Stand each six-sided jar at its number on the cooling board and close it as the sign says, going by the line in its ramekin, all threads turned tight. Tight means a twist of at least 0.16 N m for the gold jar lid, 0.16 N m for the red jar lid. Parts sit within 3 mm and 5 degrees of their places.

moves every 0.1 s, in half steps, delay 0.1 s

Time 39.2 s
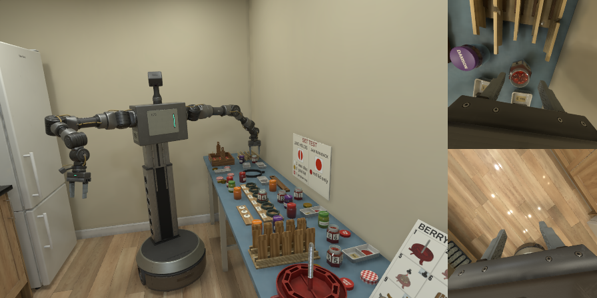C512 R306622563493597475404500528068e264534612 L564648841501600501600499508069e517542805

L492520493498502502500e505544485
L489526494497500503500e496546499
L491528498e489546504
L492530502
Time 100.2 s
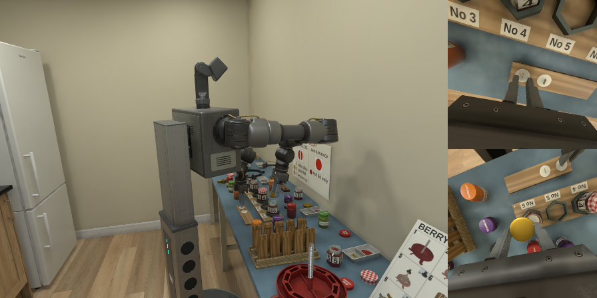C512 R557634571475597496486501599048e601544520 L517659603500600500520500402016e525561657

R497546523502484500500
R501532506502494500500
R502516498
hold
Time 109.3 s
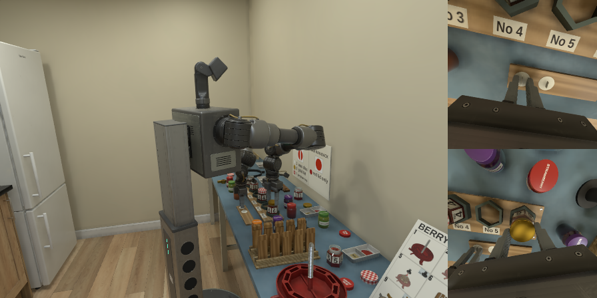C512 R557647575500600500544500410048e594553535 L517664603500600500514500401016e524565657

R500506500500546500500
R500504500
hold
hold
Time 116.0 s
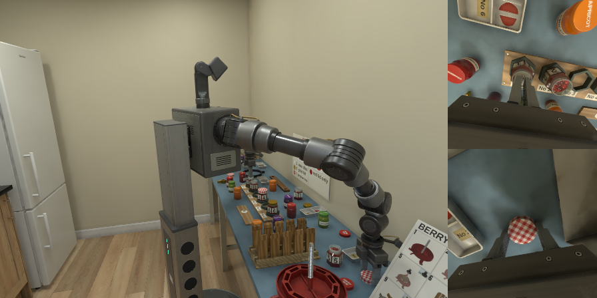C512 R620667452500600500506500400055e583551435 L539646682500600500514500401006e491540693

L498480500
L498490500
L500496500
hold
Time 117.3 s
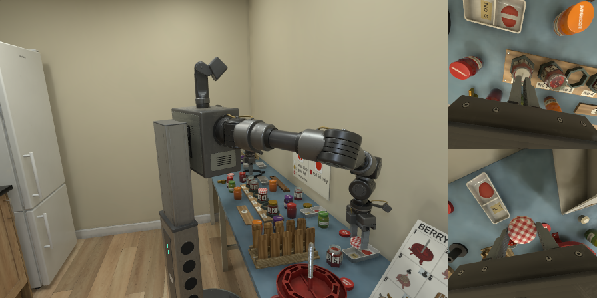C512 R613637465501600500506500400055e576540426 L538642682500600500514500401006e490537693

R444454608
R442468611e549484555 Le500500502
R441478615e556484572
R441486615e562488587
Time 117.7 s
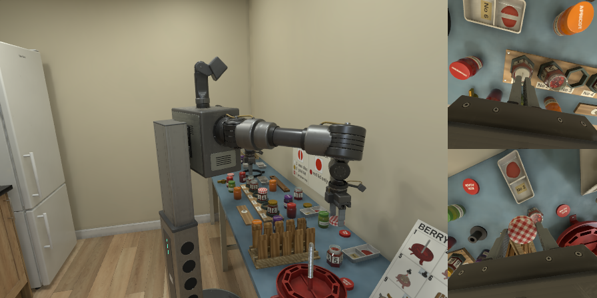C512 R600627491501600500506500400055e586536437 L538642682500600500514500401006e490537693

R439494615e563496601
R439496615e563482619
R439498614e557480631
R441498613e546490639
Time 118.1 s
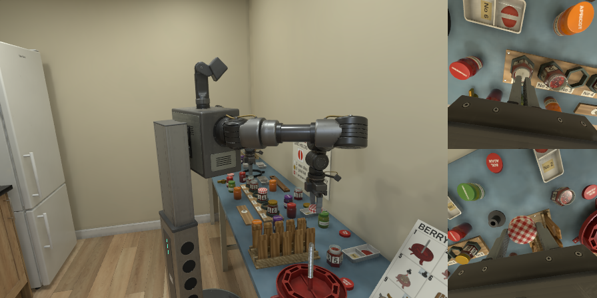C512 R589626513501600500506500400055e596534455 L539642682500600500514500401006e489537693

R440502611e535498644
R441502613e524498648
R441504613
R439506614e496498654
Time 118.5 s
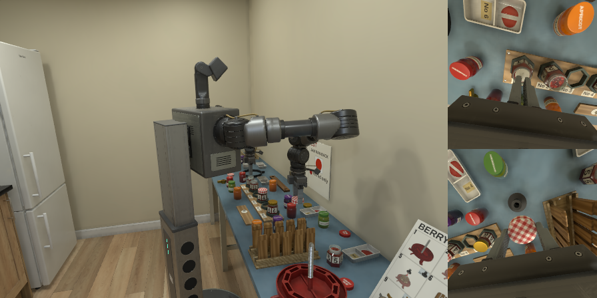C512 R577627537500600500506500400055e605533486 L539642682500600500514500401006e490537693

R441512613e484488653
R442518611e473502641
R445526606e466520626
R448536593
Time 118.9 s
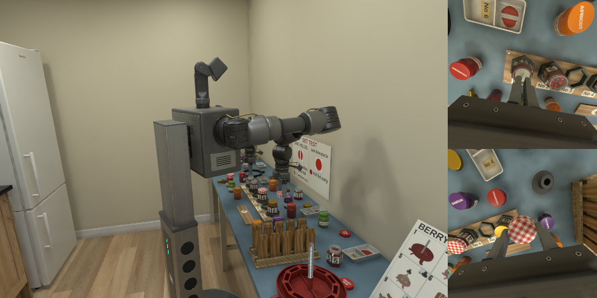C512 R564630561500600499506499400055e602532519 L538642682500600500514500401006e490537693

R462544572
R475550546
R490542521
R497532505
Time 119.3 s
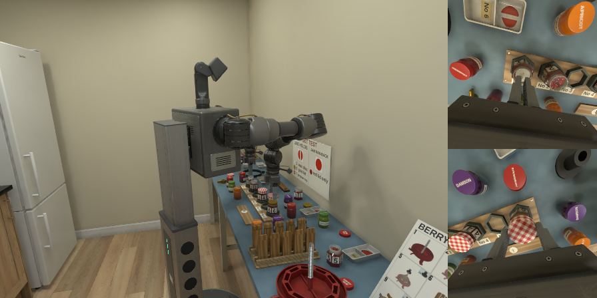C512 R557639575500600500506500400055e595541536 L538642682500600500514500401006e489537693

R502518500
R500506498
hold
hold
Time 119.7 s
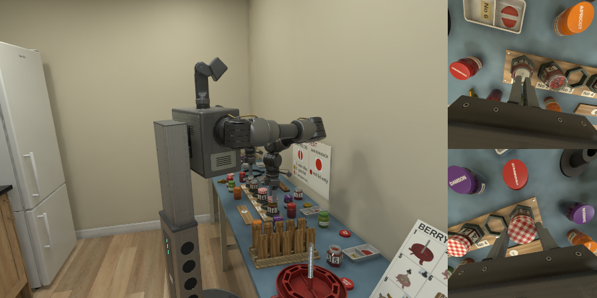C512 R557643575500600500506500400055e595545537 L538642682500600500514500401006e489537693

hold
R500512500
R498526500
R496528501
R498522500
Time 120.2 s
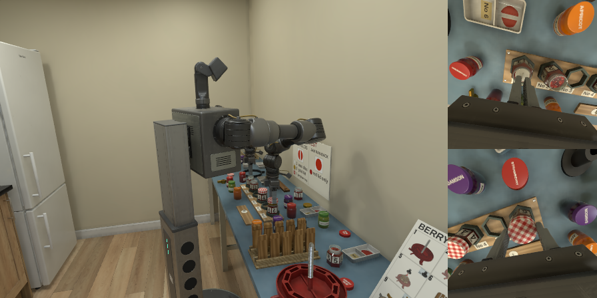C512 R557645575500600500506500400055e594547537 L538642682500600500514500401006e489537693

R500512500
hold
hold
hold
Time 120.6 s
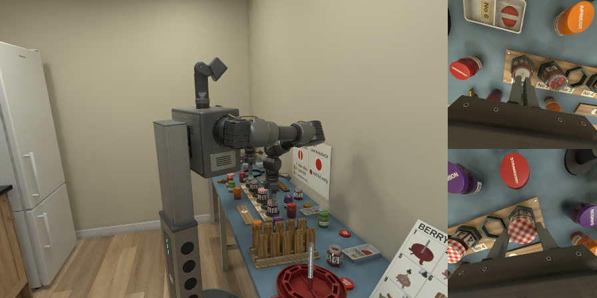C512 R556648575500600500506500400055e594549538 L538642682500600500514500401006e489537693

R500504498500500500513 L500500500500500500510
hold
hold
hold
R500500500
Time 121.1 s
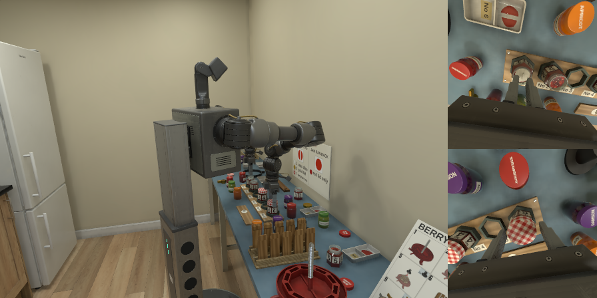C512 R556648575500600500506500400068e594550537 L538642682500600500514500401016e489537693

hold
R500484500 L497490488
R500456498 L493472469
R504430483 L488464435
R511412457 L480474398500498500500
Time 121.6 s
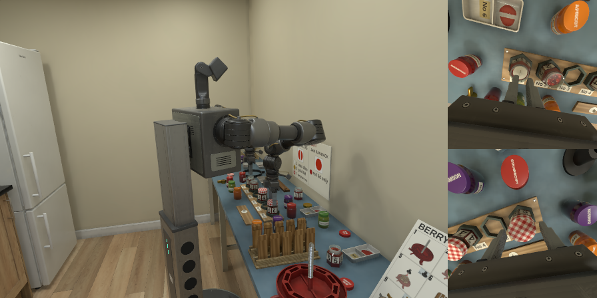C512 R557644575500600500506500400068e594546537 L538640679500600500514500401016e489536694

R523414427 L475488374
R532432403e534432409 L475500366500498502500e553504470
R537456388 L475508366500498502500e567508459
R538474381 L475514366
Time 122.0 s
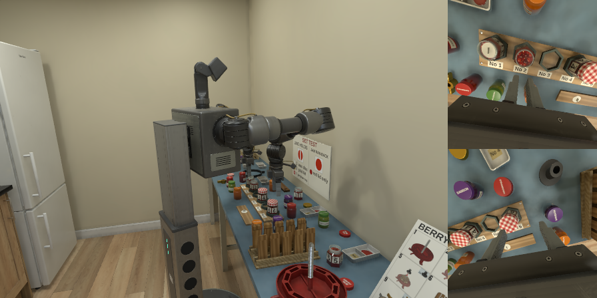C512 R561627562501600501506501400068e600532524 L533636655500600500516500401016e495535690

R537486379 L474520369498498500500
R537492377 L474522369498496500500
R539496377 L474526371
R539498377e484500340 L474530371500498500500
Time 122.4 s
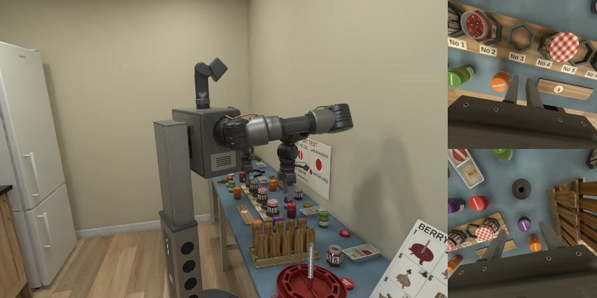C512 R569623536500600501506501400068e605529495 L527640627500600500517500402016e512541678

R539498377e468498333 L475536374500498500500
R537498379 L477542382
R537496379 L478548398500498500500
R537496379 L484552424e530554420
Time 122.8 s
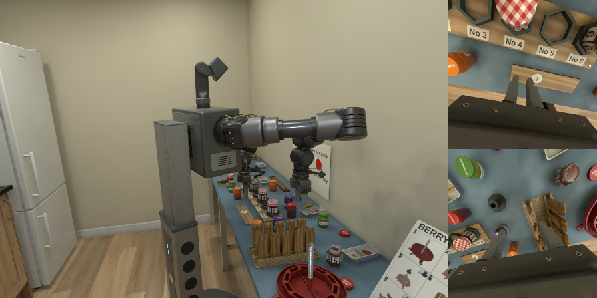C512 R577623510500600501506501400068e598529459 L522648601500600500519500402016e529552655

R538496381 L490548455
R536498382 L496540482
R538498381 L500526498
R538498381
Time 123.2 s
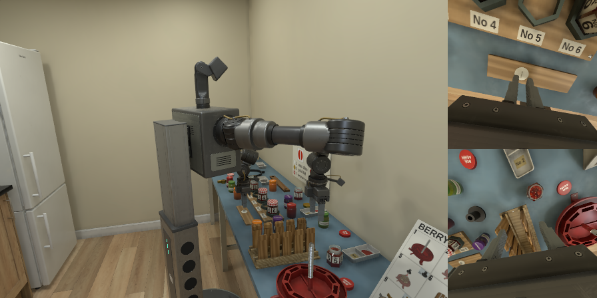C512 R585622484500600501506501400068e578534428 L520658589500600500519500402016e532562643

R538508383
R537528388
R534556401
R526586423
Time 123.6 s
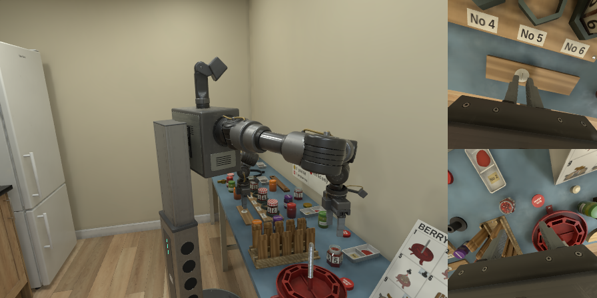C512 R592625459500600501506501400068e558540413 L520659590500600500519500402016e532564643

R519606447
R514610468
R509602484
R503588495
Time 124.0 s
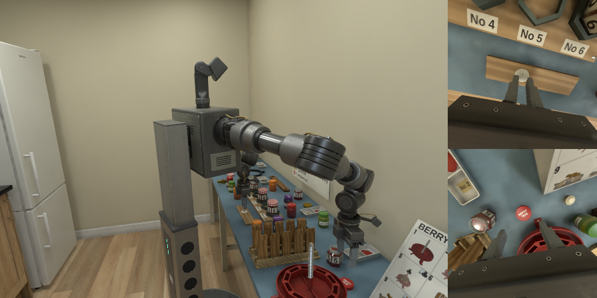C512 R596645447499600500506500400068e559541413 L520659590500600500519500402016e532563643

R500566502e532516526
R501544504e520516518
R500524502e510512510 L498500500
R500510502
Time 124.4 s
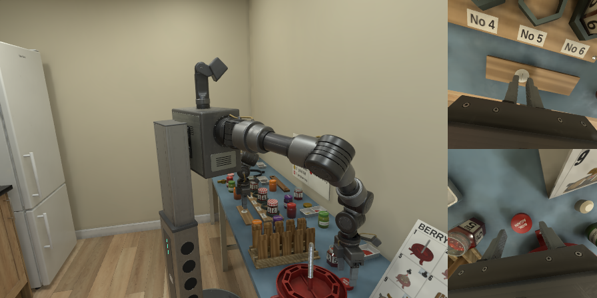C512 R597660446500600500506500400068e566544418 L520659590500600500519500402016e532564643

hold
hold
hold
R500514500 L500512500500504500500
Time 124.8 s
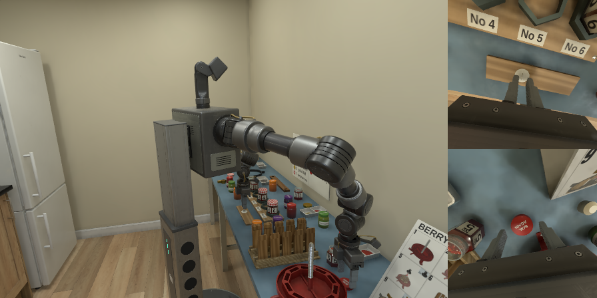C512 R597661446500600500506500400068e567545419 L520659590500600500519500402016e532564643

R500528502 L498524500500510500500
R498528502 L498524500
R500520502 L500516500
L500508500
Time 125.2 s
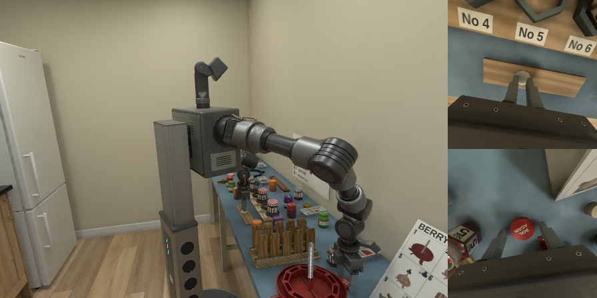C512 R597666446500600500506500400068e569546421 L519663590500600500515500401016e531566643

hold
hold
hold
R500500500500500500468 L500500500500502500484
hold
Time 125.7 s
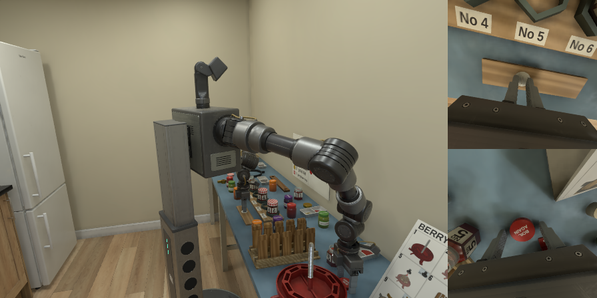C512 R597667446500600500506500400068e570547421 L519664590500600500515500401016e530567643

L500500500500500500500
hold
hold
hold
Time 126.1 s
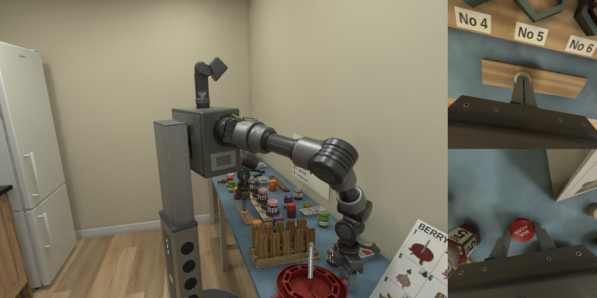C512 R597667446500600500506500400049e570547421 L519664590500600500514500401000e530567643

R498494500 L498496500
R498468500 L497472507
R499438504500498500500 L498446521
R497404515500490500500 L495432554
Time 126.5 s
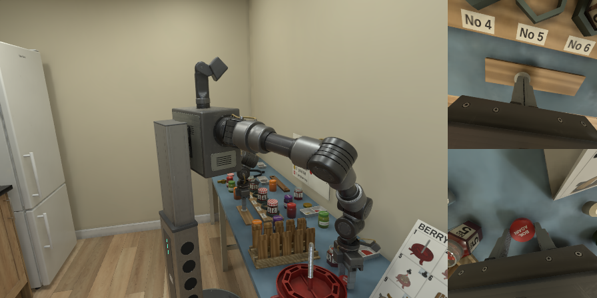C512 R597663446500600500506500400048e568546420 L519660591500600500514500401000e531566644

R490382529500482500500 L489432590
R483380553500470500500 L488442613e447430616
R477390573498456502500 L487454621e429436616
R473412592498442502500 L487464621
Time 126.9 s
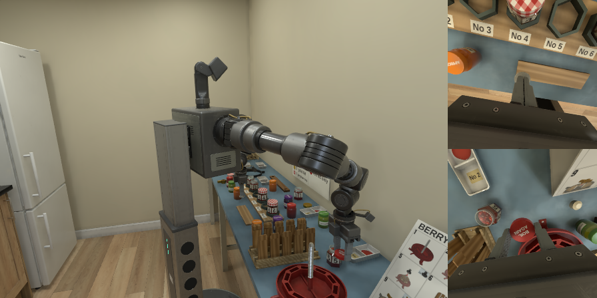C512 R594639454501600500523500403048e559541413 L517647610500600500514500401000e525552661

R468432607500432502500 L490470613
R464454618500424502500 L490478596
R461470625500420502500 L493482579
R460486629500418502500e608490603 L495488554
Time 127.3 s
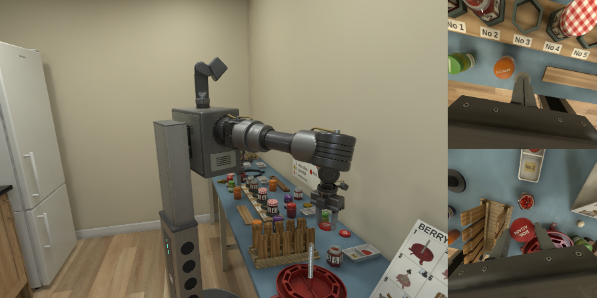C512 R586625480500600500573500432048e574540424 L515640634500600500514500401000e502541686

R459498632500418502500 L497492535
R460504629500418500500e607464655 Le486496509
R460510625500420502500e592468668 L499500506
R461508625500420500500e572480675
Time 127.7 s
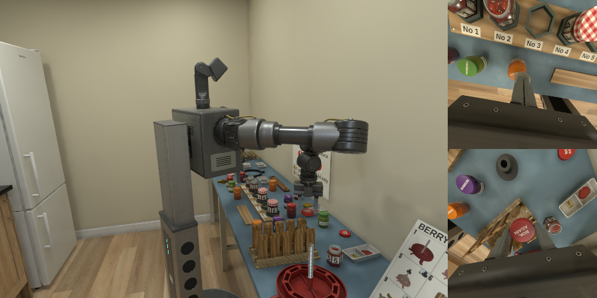C512 R578626508500600499599499486048e597534456 L515639639500600500514500401000e497540689

R458512628502420502500e551490681
R460512627502420500500e532496677 L500500498
R460512627502420500500e514506669
R460512627500420502500e499512656
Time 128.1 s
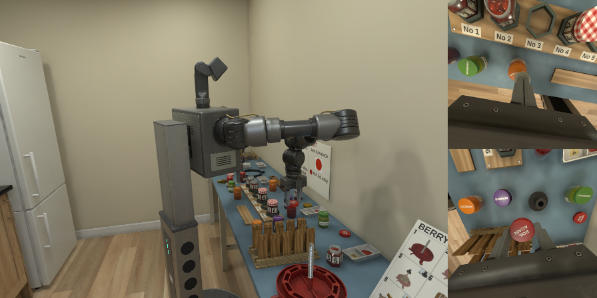C512 R571628532501600500593500537048e605533485 L515639639500600500514500401000e498540689

R460512627500420502500e485508649
R460512627502420500500
R460512627502418500500
R460510625500418500500
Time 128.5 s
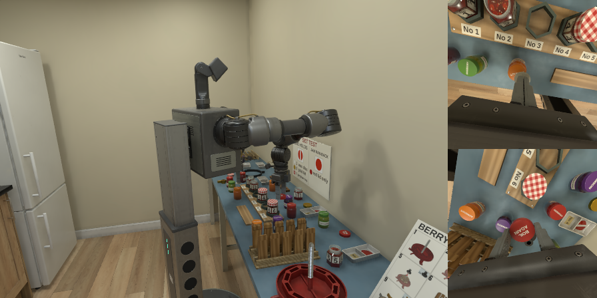C512 R562631559500600500555500583048e602535518 L515639639500600500514500401000e498540689

R461512625500420500500
R463512621502424502500
R467510612502428502500
R473508592502440500500e449492576
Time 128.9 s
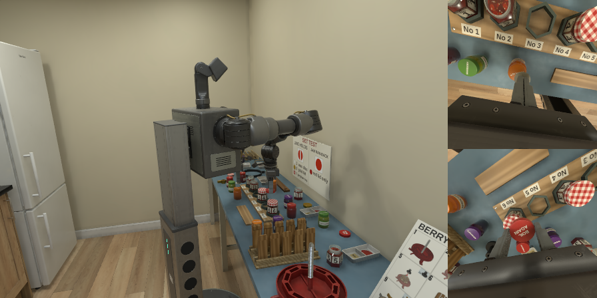C512 R554634585500600499501501600048e592538542 L515639639500600500514500401000e498540689

R477506573502452500500e456490561
R484504550502468500500e470496539
R490504531500480500500e481504525
R499500513500490500500e492500510
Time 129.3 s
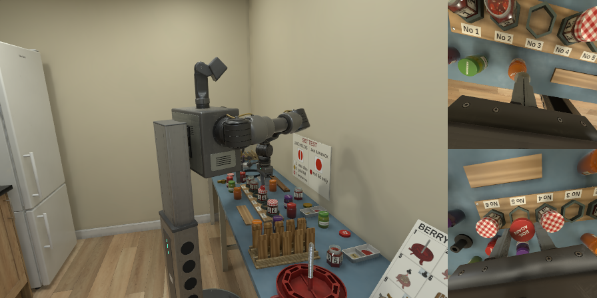C512 R550635600500600500470500595048e582537556 L515640639500600500514500401000e498540689

R500500502
hold
hold
hold
hold
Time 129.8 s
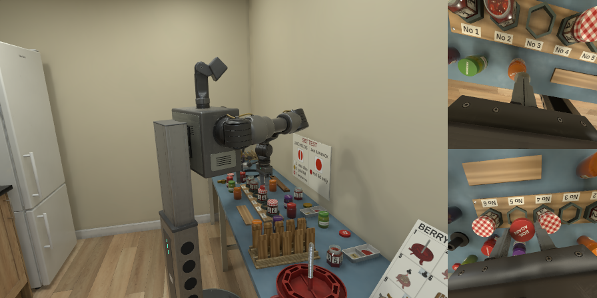C512 R550635600500600500468500595048e581537557 L515639639500600500514500401000e498540689

hold
R500500498
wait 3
B499500503
B494500510
B488500522
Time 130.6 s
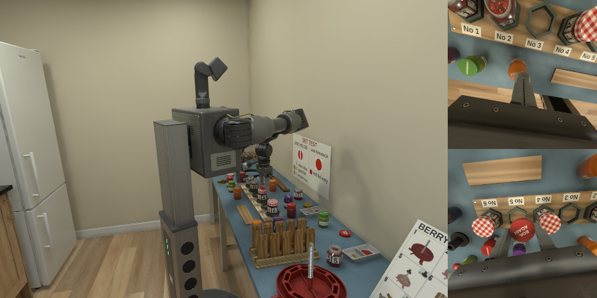C512 R549635601500600500467500594048e581537557 L514639639500600500515500401000e497540689

B482499534
L492498500 B476499545
B471499552
B466498559
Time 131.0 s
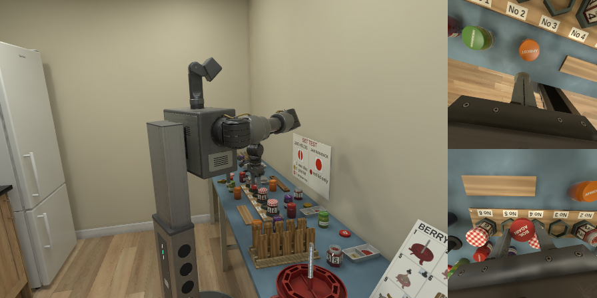C512 R532635606500600500455500590048e569537567 L492640640500600500527500404000e469540686

B462498569
R498498498 L498498498 B460497573
R496498499502498500500 B458497577
B455497579
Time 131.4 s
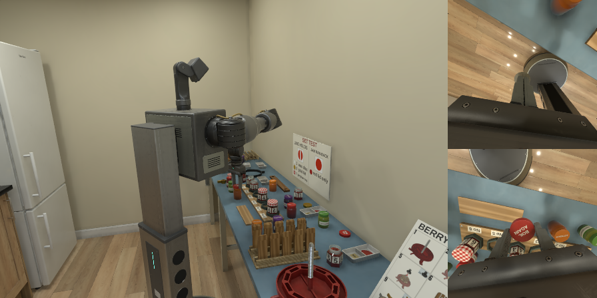C512 R507635609500600500439500579048e554537577 L462639635500600500545500411000e436540679

B456497578
B456497580
B458497576
B460497571
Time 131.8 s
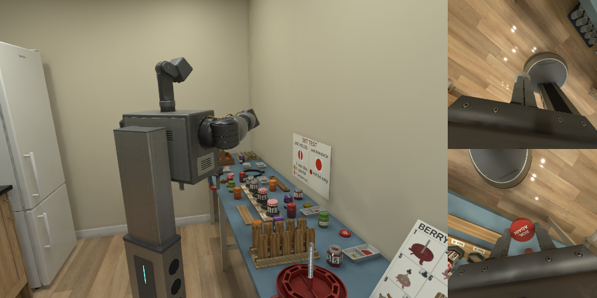C512 R474635607500600500422500562048e528537586 L424639621500600500565500424000e389540657

B463497565
B467498558
B473498548
R504500501 B478499539
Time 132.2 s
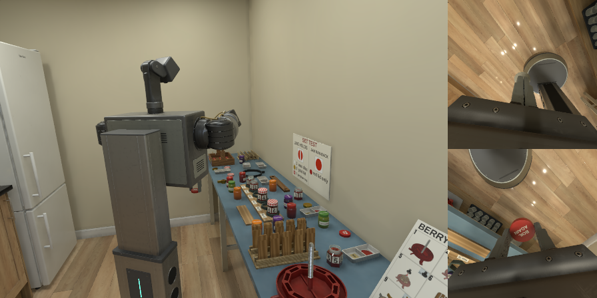C512 R449635599500600500411500546048e505537589 L397639603500600500578500437000e354540631

B483499529
R505502503 L505502503 B489499518
B497499508
R504500501500502500500 B504499502
